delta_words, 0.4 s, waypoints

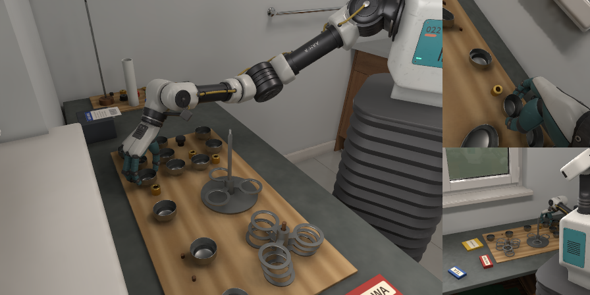R -207 501 681, 0 100 0, -60 0 -80, 51, tips 15 13 124, 24 79 125, 6 79 125, -10 40 66, -21 39 60. Base. Camera 1320, 0 52 85, 100 0 0

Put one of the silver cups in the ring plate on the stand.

R right 1 up 6 tipaway 0 close 18t503532493i499483497m500486496r500500496l501501496 B500500500
